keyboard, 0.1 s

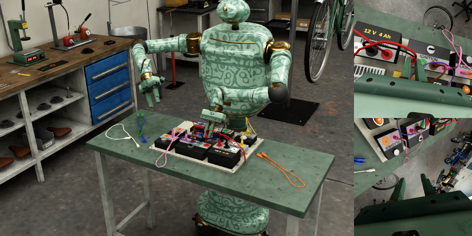R -148 782 1806, 22 69 -69, 71 -60 -37, 40. L 102 917 1694, -34 80 -49, -85 -3 53, 11. Base. Camera 1877, -2 43 90, 100 5 0

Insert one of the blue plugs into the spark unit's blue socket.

R> a7 w2 k2 q3 j2 L> f2 x11
